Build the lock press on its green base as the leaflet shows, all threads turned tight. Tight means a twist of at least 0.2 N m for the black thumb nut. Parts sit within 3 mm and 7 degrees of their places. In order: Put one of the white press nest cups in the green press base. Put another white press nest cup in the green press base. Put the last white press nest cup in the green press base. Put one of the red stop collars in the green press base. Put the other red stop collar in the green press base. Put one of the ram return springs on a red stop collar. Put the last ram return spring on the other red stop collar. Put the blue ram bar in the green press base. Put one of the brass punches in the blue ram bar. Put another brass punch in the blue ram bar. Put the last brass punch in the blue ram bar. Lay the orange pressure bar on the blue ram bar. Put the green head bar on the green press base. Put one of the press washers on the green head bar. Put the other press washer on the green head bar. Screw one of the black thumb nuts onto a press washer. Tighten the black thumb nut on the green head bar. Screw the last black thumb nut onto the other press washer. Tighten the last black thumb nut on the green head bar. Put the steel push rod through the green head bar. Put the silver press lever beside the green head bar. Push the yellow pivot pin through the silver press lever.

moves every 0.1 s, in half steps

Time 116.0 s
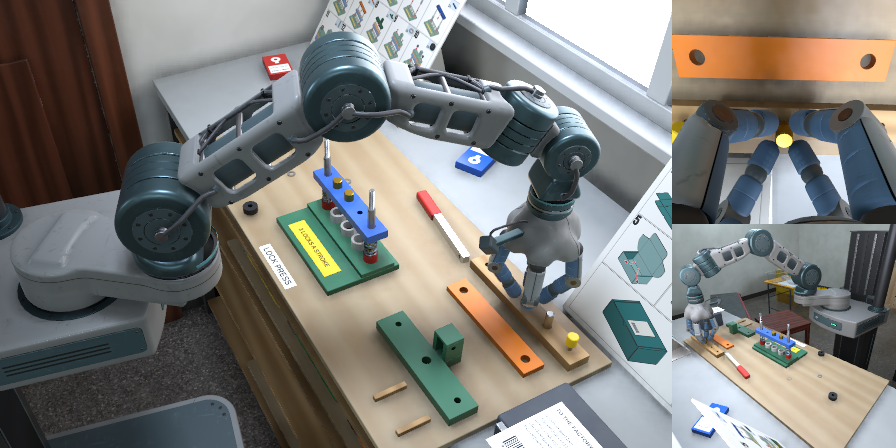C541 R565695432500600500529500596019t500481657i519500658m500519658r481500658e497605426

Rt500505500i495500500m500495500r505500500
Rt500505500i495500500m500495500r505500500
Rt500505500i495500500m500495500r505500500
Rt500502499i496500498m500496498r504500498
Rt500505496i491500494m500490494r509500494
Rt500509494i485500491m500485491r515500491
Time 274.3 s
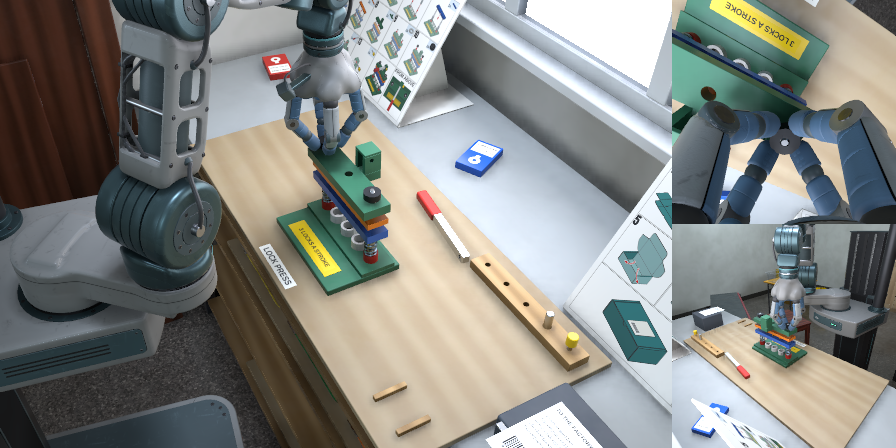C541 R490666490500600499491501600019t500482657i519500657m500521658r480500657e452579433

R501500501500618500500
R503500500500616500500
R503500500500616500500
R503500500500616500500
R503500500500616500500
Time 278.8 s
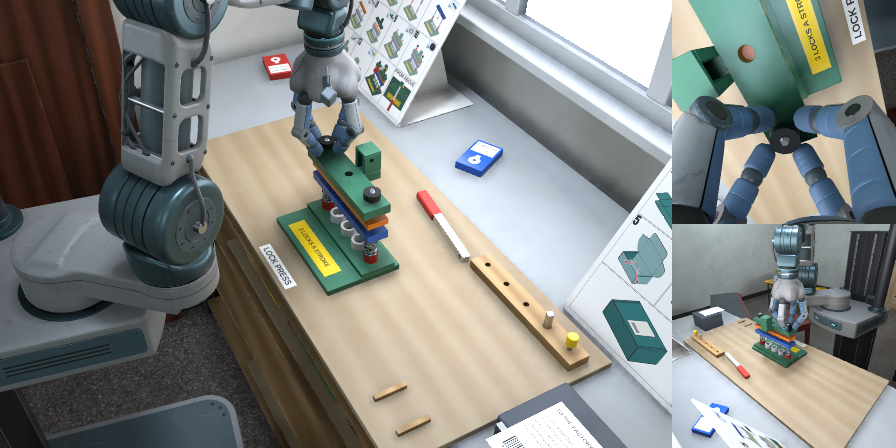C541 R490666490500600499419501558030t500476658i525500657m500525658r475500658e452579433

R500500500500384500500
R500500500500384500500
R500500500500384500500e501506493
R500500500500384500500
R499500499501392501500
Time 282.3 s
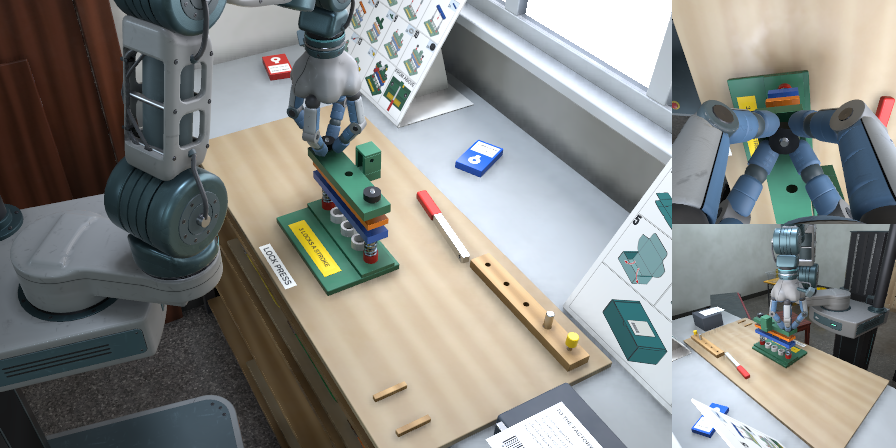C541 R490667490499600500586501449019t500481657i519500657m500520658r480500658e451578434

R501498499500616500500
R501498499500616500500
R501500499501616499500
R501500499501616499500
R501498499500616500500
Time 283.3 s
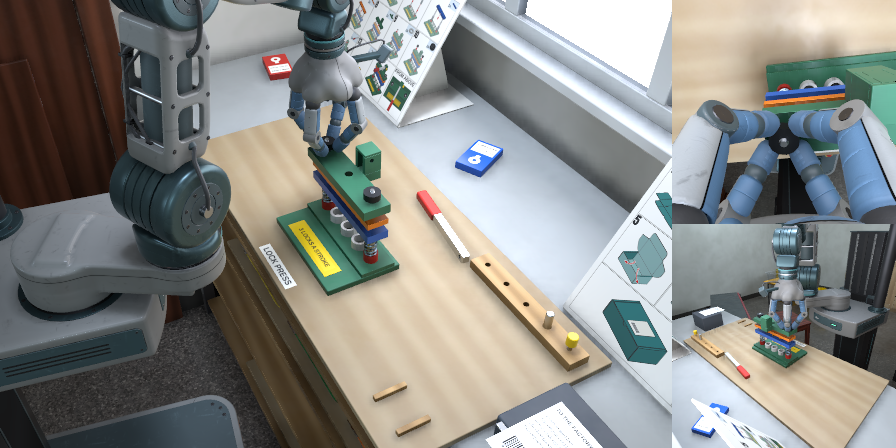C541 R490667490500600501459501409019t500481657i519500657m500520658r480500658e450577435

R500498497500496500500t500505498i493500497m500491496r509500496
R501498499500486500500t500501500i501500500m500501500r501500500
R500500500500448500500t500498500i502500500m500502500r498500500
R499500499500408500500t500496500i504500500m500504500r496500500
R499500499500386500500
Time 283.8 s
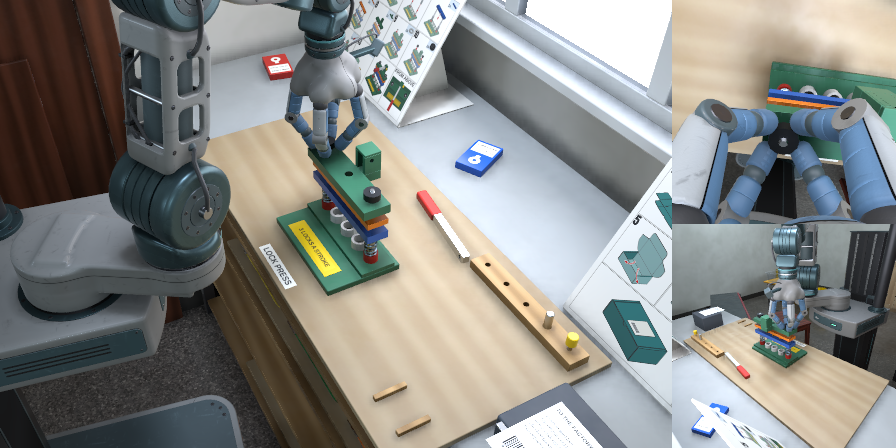C541 R490667490500600501493501400025t500479657i521500657m500522658r477500658e450577435

R500500500500382500500i503500500
R500500500500384500500t500499500i501500500
R500500500500384500500m500501500r499500500
R500500500500384500500t500499500i501500500
R500500500500384500500t500499500
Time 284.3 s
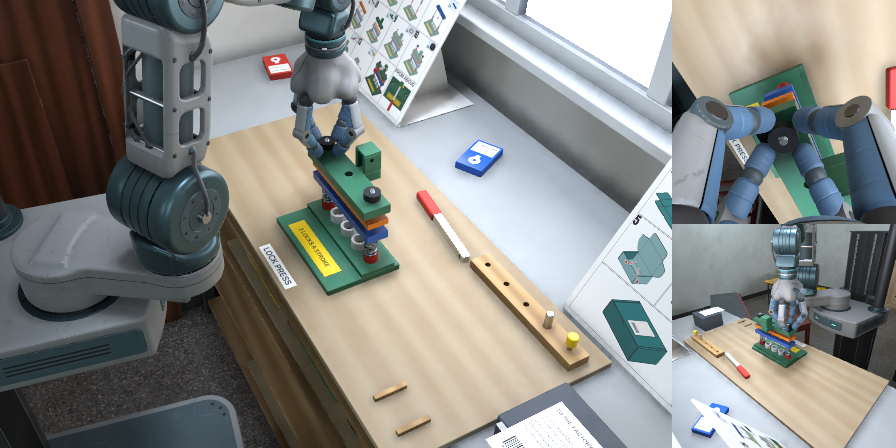C541 R490667490499600500583501444030t500476657i524500657m500525658r475500658e451578434

R500500500500384500500r500500499
R500500500501384501500
R500500500501384501500m500500499
R500500500500384500500
R500500500500384500500
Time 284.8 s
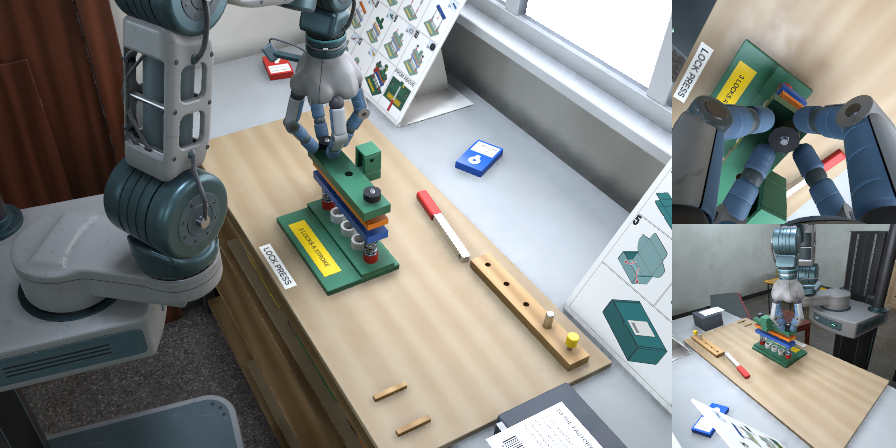C541 R490667490499600500590501543030t500475657i525500657m500525657r475500657e452578434

R500500500500384500500
R500500500500384500500
R500500500500384500500
R500500500500384500500
R500500500500384500500
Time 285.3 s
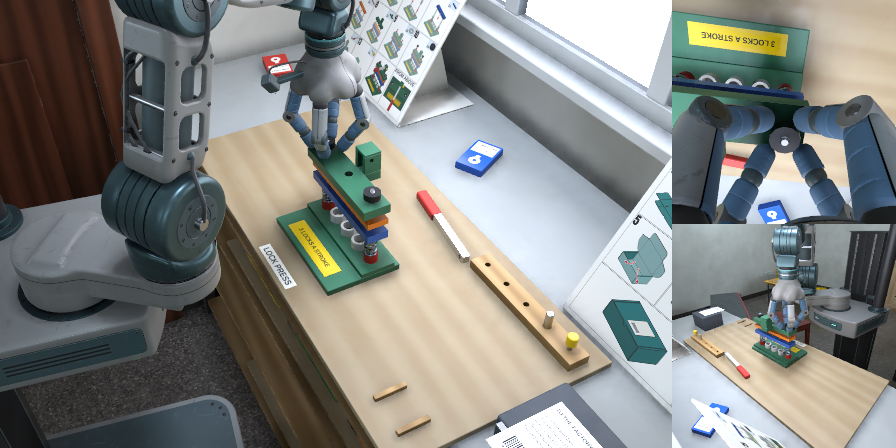C541 R490667490500600499509501600030t500475657i525500657m500525657r475500657e452578434

R500500500500384500500
R500500500500384500500e501506493
R500498500500384500500
R499498499500384500500
R499500501501384499500
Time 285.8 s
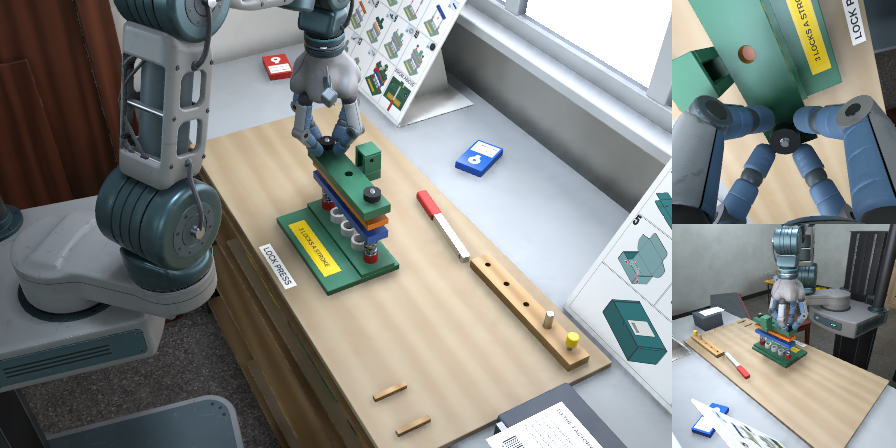C541 R490666490500600499418501558030t500475657i525500657m500525657r475500657e452579433

R500502500501384499500
R501500499500384500500
R500500500500384500500
R500500500500384500500
R499500499500392500500
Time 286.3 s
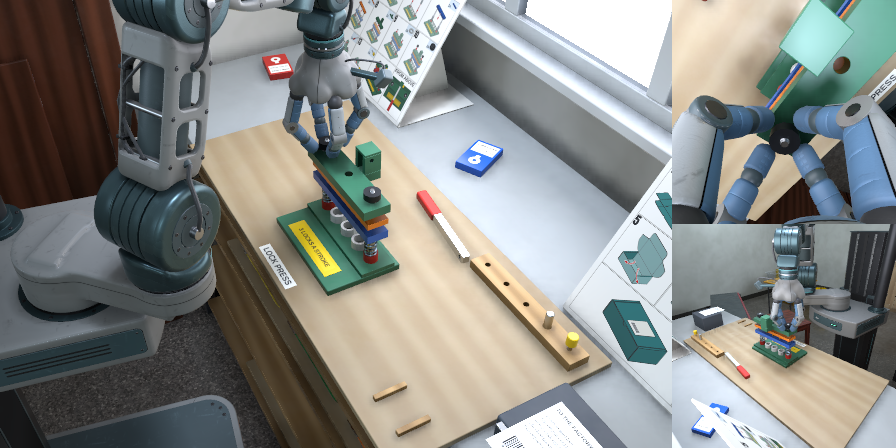C541 R490667490501600500409501459030t500475657i525500657m500525657r475500657e452579432

R500498500500430500500
R500500500500472500500
R500500500
hold
hold
hold
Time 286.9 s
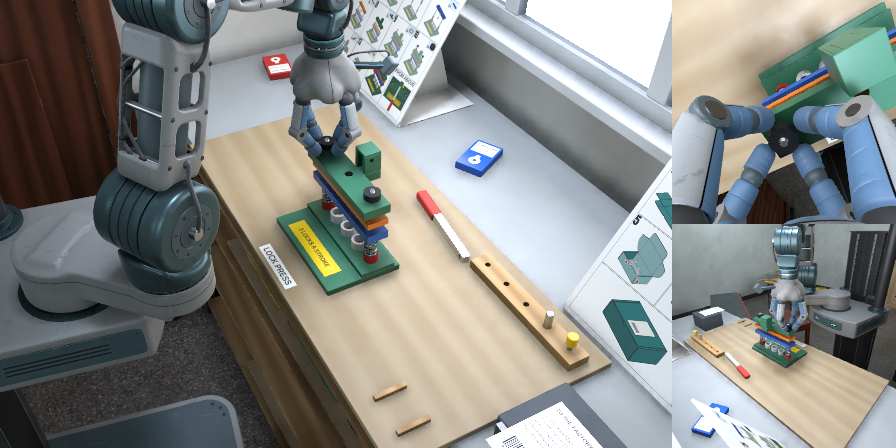C541 R490667490500600500426501433030t500475657i525500657m500525657r475500657e452580432

R500500500500504500500t500505500i496500500m500496500r504500500
R500500500500514500500
R500500500500550500500t500505500m500496500r504500500
R500500500500586500500t500501500i496500500m500496500r504500500
R500500500500604500500i496500500m500501500r505500500
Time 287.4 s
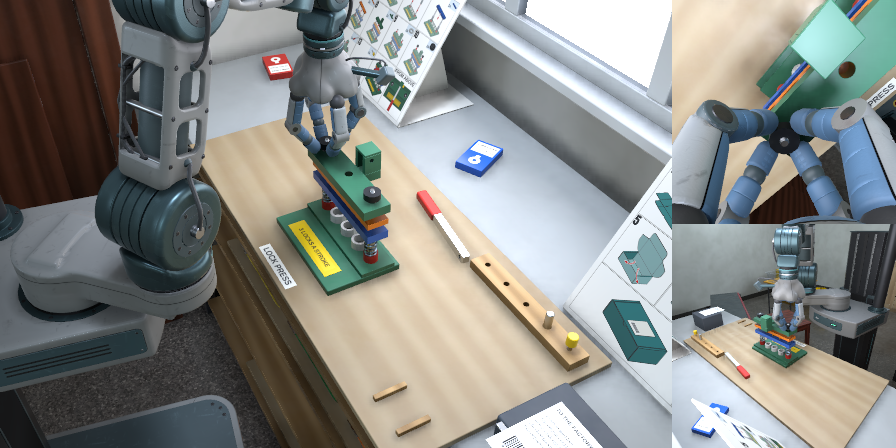C541 R490667490501600500405501469023t500479658i521500657m500521658r479500658e452579433

R501500499500608500500t500502499i499500499m500498499r502500499
R500500500500610500500t500507497i494500496m500492496r507500496
R500500500500610500500t500510495i488500493m500486493r513500493e503504500
R500500500500610500500t500510495i486500493m500484492r515500492
R500498500500608500500m500485493r514500493
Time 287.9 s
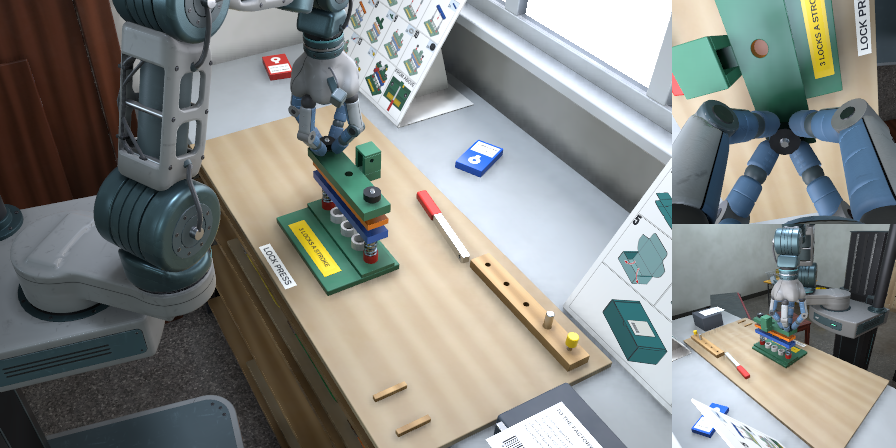C541 R490667490501600500422501562020t500481657i520500656m500520657r480500657e452579433

R500498500500608500500
R500498500500610500500
R500498500500610500500
R500498500500610500500
R501498501500610500500
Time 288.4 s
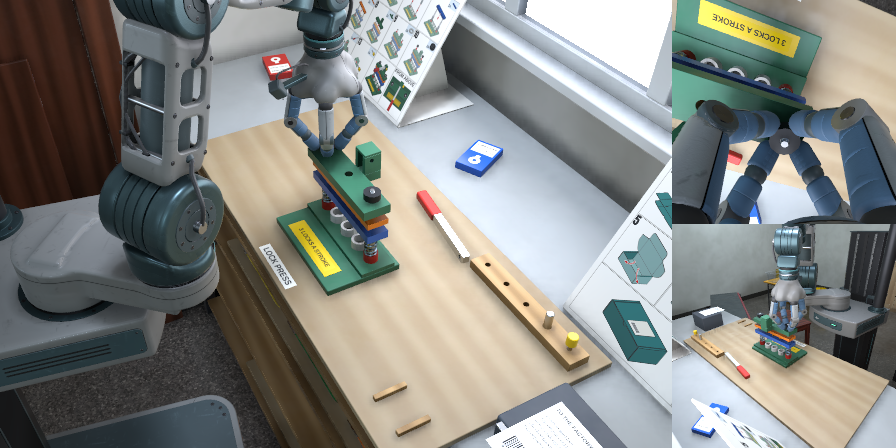C541 R490667490500600499508501600020t500481657i520500656m500520657r481500657e452579433

R501498501500608500500
R501498501500608500500
R503498500500610500500
R503498500500610500500
R503498500500610500500e501502496
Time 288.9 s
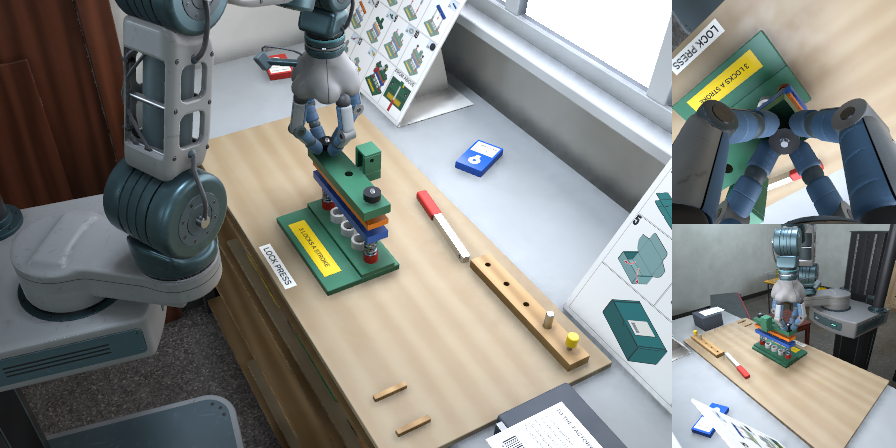C541 R490667490499600499587501550020t500481657i520500656m500520657r481500657e452578435

R503498500501610499500
R501498499501606499500
R503498500500588500500
R503498500500566500500
R503498500500556500500
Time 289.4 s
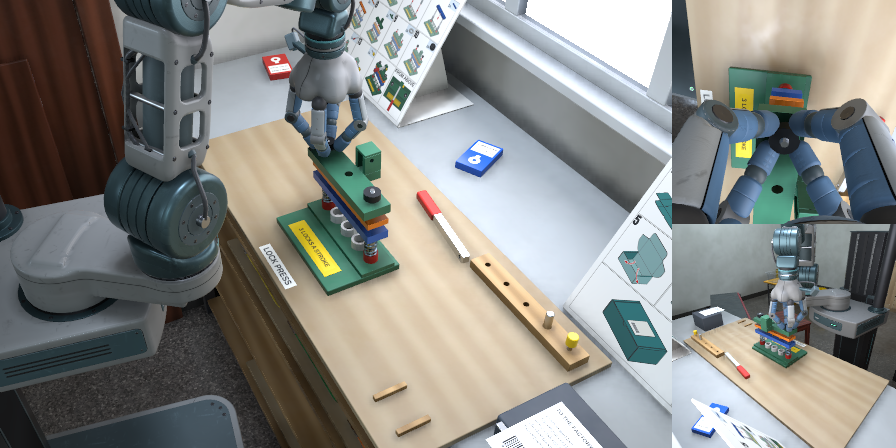C541 R490667490499600500597501475020t500481657i520500656m500520657r481500657e452578434

R501498499501554499500
R501498499501554499500
R501498499500552500500
R503498500500540500500
R503498500500528500500
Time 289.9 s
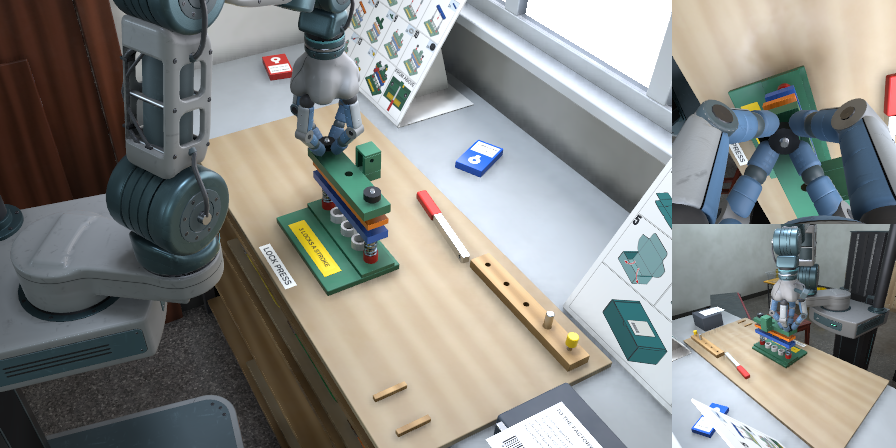C541 R490667490499600500579501438020t500481657i520500656m500520657r480500657e451578434

R500500500500498500500
R500500500500488500500
hold
hold
hold
R500500500500506500500
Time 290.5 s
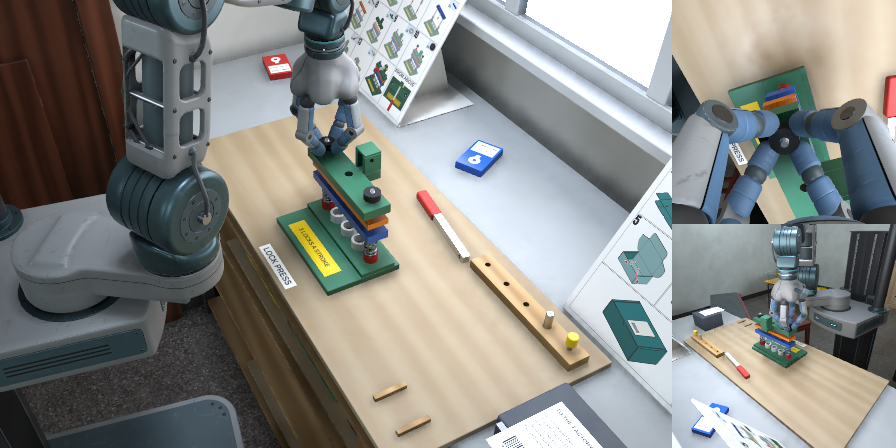C541 R490667490499600500581501441020t500481657i520500656m500520657r480500657e451578434

R500500500500512500500t500514494i480500490m500480490r520500489
R501500499500514500500t500515493i479500489m500478488r522500488
R501500499500514500500
R501500499500510500500i479500488r522500487
R501500499500506500500
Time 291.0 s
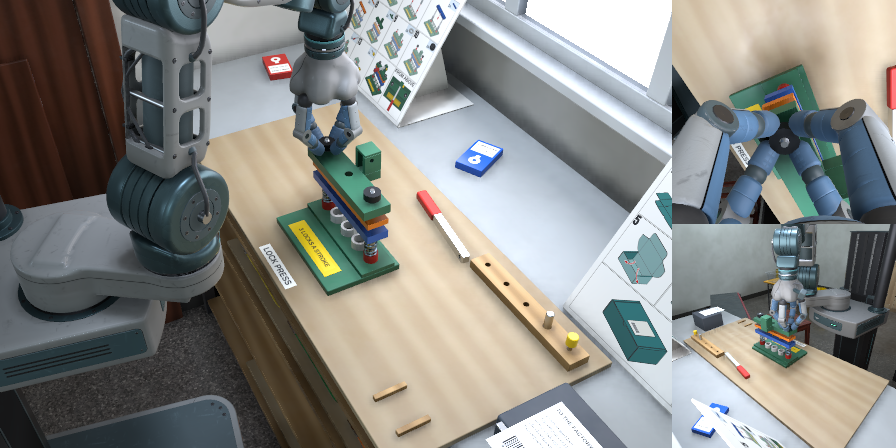C541 R490667490499600500575501434019t500481657i519500656m500520657r481500657e451578434

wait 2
Rt500508497i489500495m500488495r512500495
Rt500501500i499500500m500501500r499500500
Rt500498500i502500500m500502500r498500500
R500500500t500496500i504500500m500504500r496500500
Rt500493500i506500500m500505500r494500500
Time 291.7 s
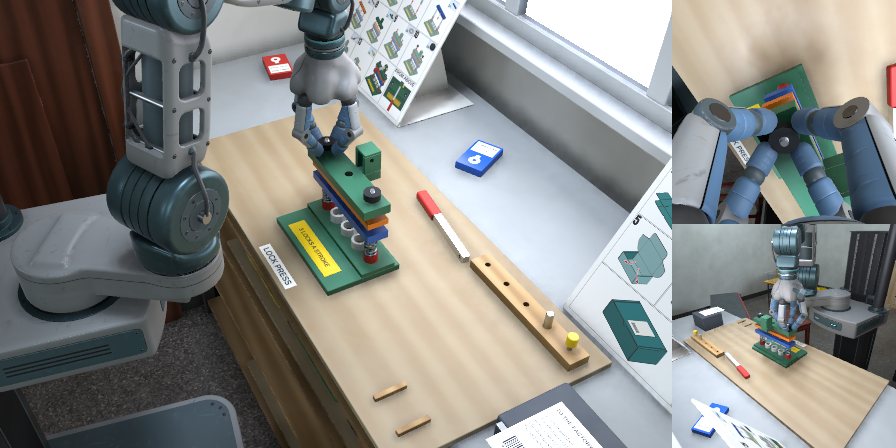C541 R490667490499600500574501433026t500478657i523500657m500523657r477500657e451578434

Rt500493500i506500500m500505500
Rt500496500i503500500m500503500
hold
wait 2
R500492500
R500482500
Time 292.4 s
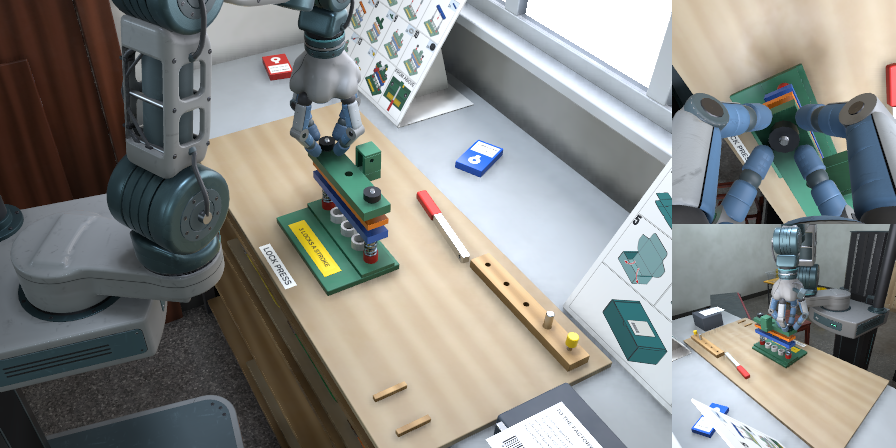C541 R490666490499600500574501433035t500472657i527500657m500527657r473500657e451578434

R500470500
R500460500
R500460500
R500470500
R500484500
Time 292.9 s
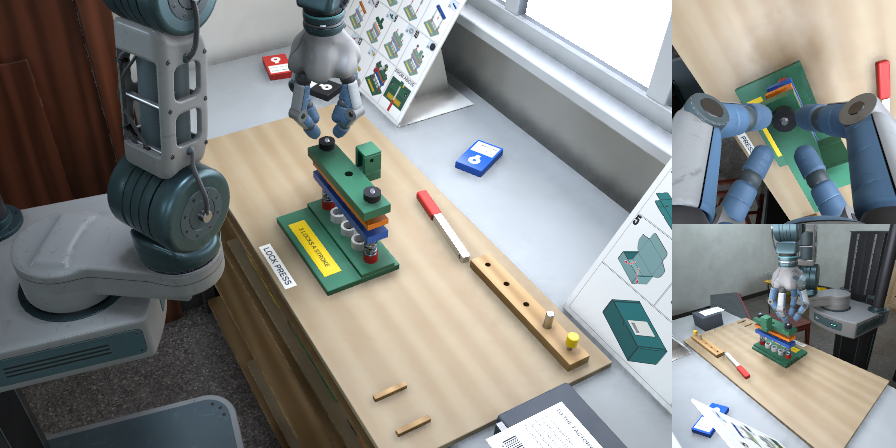C541 R490657490500600501574501433035t500472657i527500657m500527657r473500657e449577432

R500494500
R500498500
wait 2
Rt500497501i505500502m500504502r495500502
Rt500481505i522500506m500520506r478500506
Rt500462506i565500500m500540506r435500500
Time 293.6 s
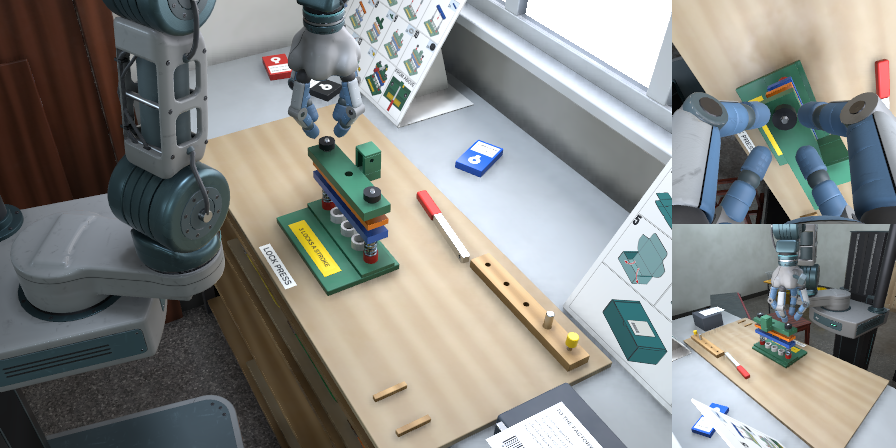C541 R490657490499600500574501433047t500466660i533500659m500532659r466500660e449577432

Rt500447500i576500490m500556500r424500490
Rt500454495i564500482m500547496r436500482
Rt500472494i536500483m500535494
Rm500535491r483500489
Ri513500490m500539488r488500491
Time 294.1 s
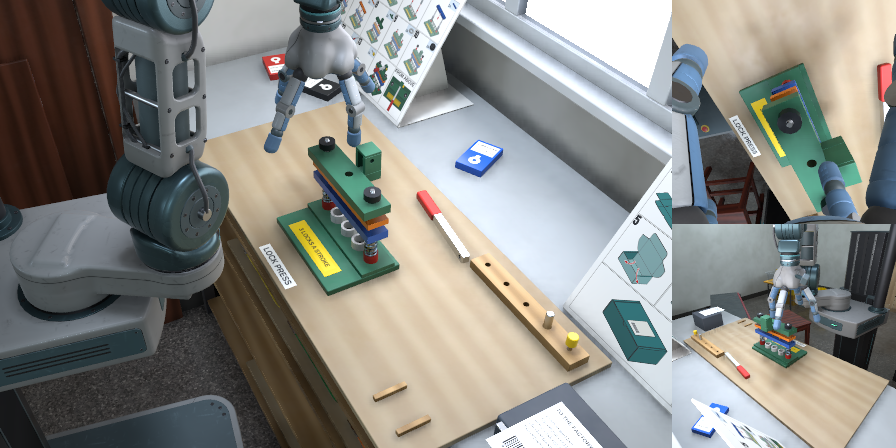C541 R489657491499600501575501433137t500407658i614500646m500564665r386500646e449577433

Ri510500492m500545485r490500492
R514494488t500512500m500519492
R519482485499500499500m500515493
R527478476499494499500t500510499m500513493
R527486476500486500500t500510499m500496497
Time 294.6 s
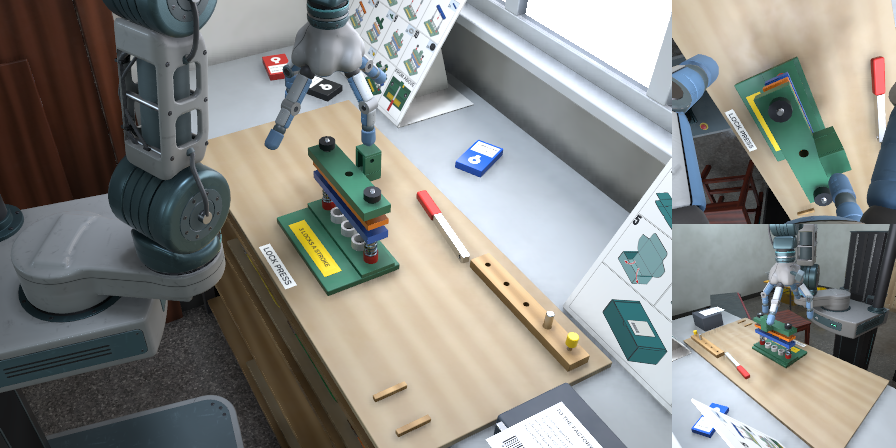C541 R492654488499600501575501434141t500419658i624500638m500579658r376500639e449577432

R533496473500484500500t500511500m500491499
R537500469500484500500t500512500m500489500
R535500470499484499500t500512500m500488500
R535500470499484499500t500511500m500488500
R537500469500484500500t500512500m500488500
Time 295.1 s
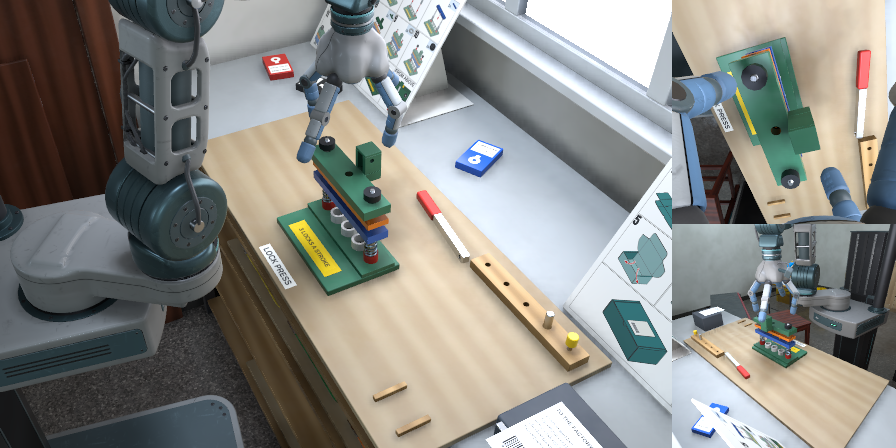C541 R501654481499600500584501446107t500437658i624500638m500563657r376500639e451578430

R537500469500484500500t500512500m500488500
R537500469500484500500t500512500m500488500
R538500467500484500500t500512500m500488500
R538502467500484500500t500512500m500488500
R538502467499484499500t500512500m500488500
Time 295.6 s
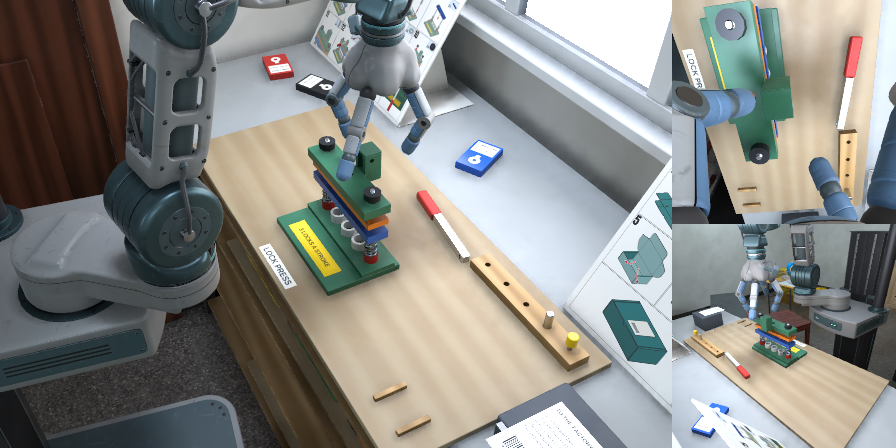C541 R511654472499600500591501459071t500456658i624500638m500546658r376500639e455578428

R537502469500484497500t500513500m500488500
R535504467500484500500t500513500m500488500
R537504469500484500500t500513500m500488500
R537506469500484500500t500511500m500488500
R535506470500484497500t500506500m500489500
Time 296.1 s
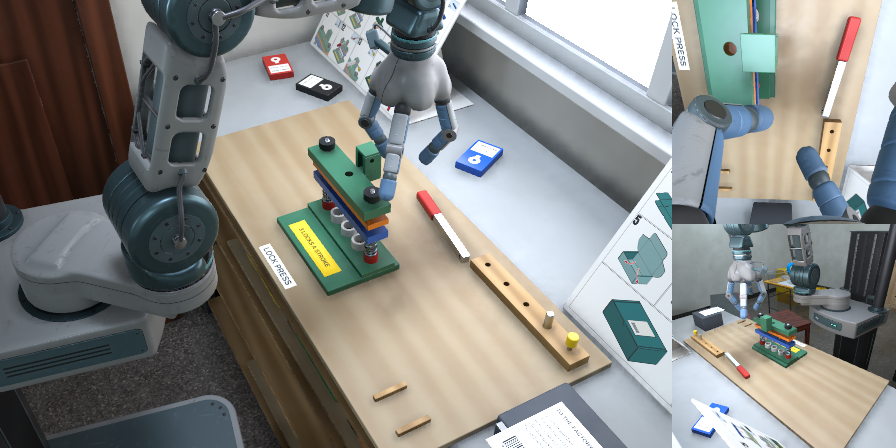C541 R520655464499600500596501474033t500476658i624500638m500528658r376500639e460580427

R535506470499484499500t500504500m500494500
R537508469500484500500t500503499m500498499
R537510469500486500500t500501500m500498500
R537510469500486500500
R535510470499484499500
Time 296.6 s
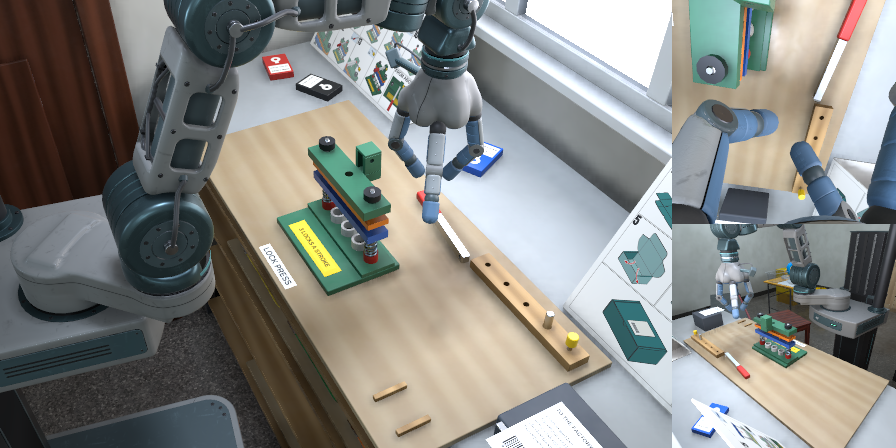C541 R530657456499600500599501487022t500480658i624500638m500521658r376500639e466582426

R535514470499484499500
R535514470501484499500
R535514470501484499500
R535516470500484500500
R535516470500486500500
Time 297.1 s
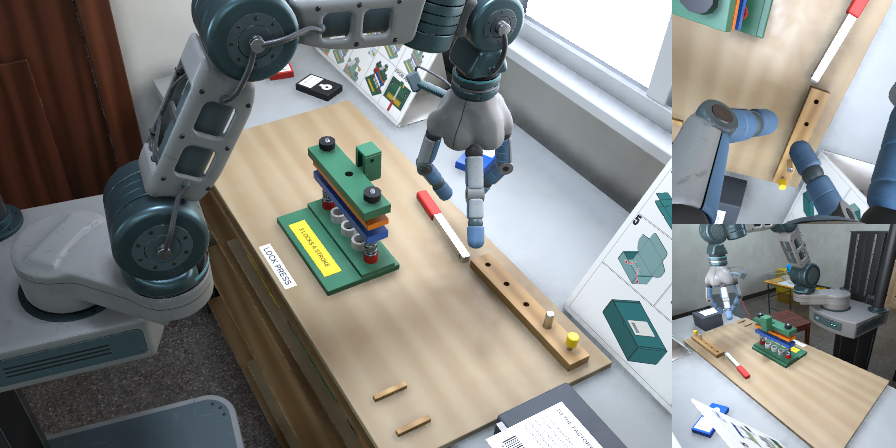C541 R539660448499600500600501502022t500479658i624500638m500521658r376500639e472586425

R535518470500486500500
R534518469499484499500
R533520470499484499500
R534520472501486499500
R534520472501486499500e526524486
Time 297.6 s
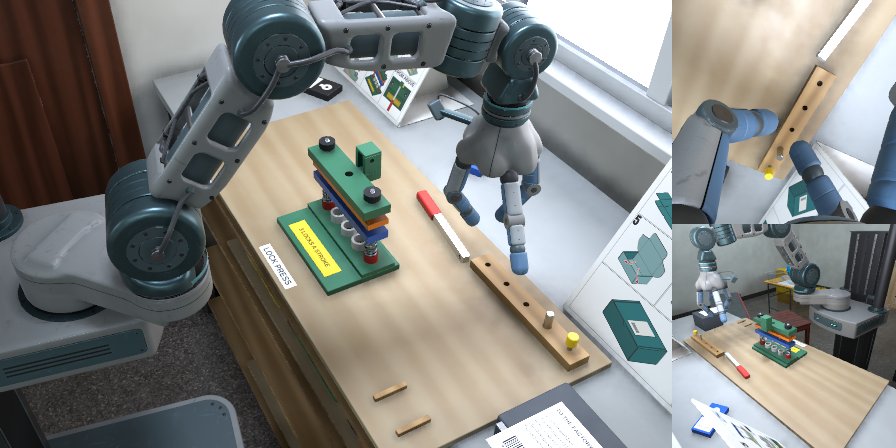C541 R548665440499600500599501516022t500479658i624500638m500521658r376500639e479590423

R534520472499486499500e526528489
R533522473499486499500e528526493
R534522472500486500500
R534522472500484500500
R534522472501484499500
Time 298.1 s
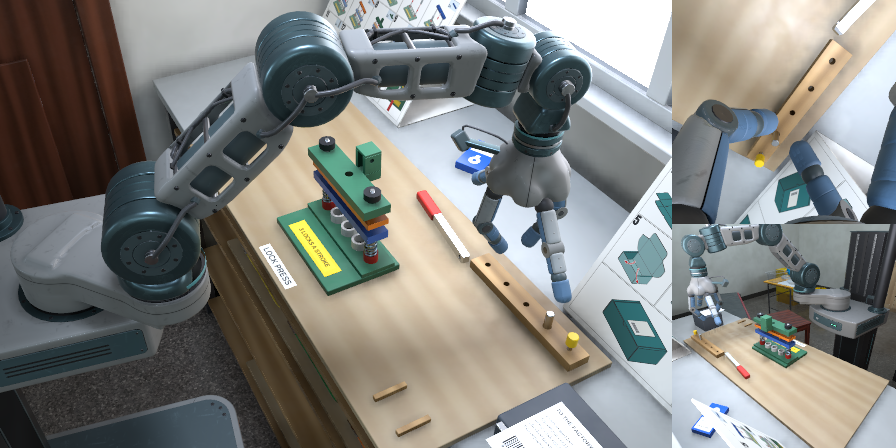C541 R557671433499600500596501529022t500479658i624500638m500521658r376500639e487598420

R534522472500486497500
R533520470499486499500
R534520472500486500500
R533524473500486500500
R533526473500486500500
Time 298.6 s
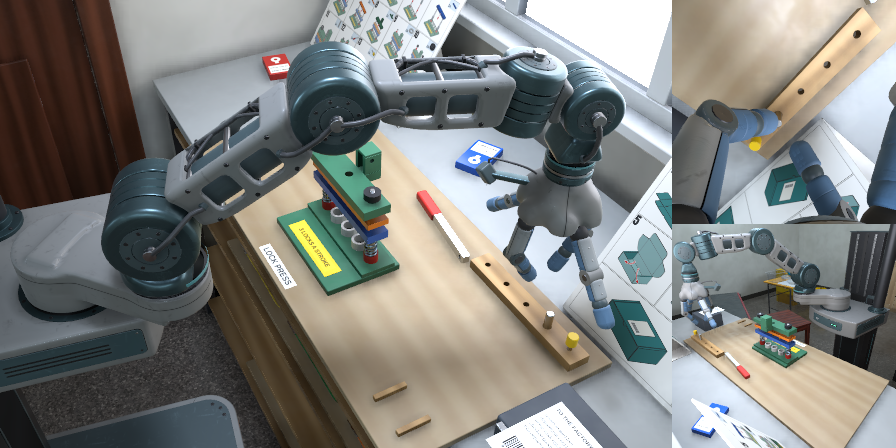C541 R566677425499600500591501542022t500479658i624500638m500521658r376500639e495606419

R526534478499488499500
R518548486499492499500
R510550492
R503540497
R500524500501500499500
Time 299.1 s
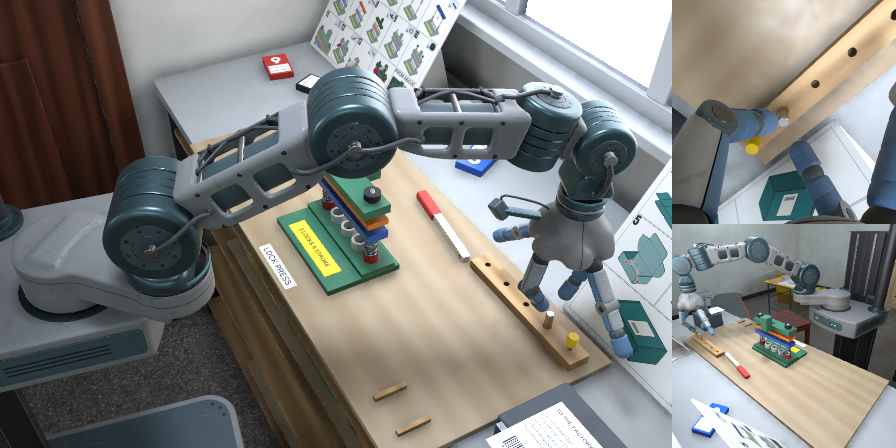C541 R570687422499600499588501547022t500479658i624500638m500521658r376500638e499612418

hold
hold
R500500500
hold
hold
hold
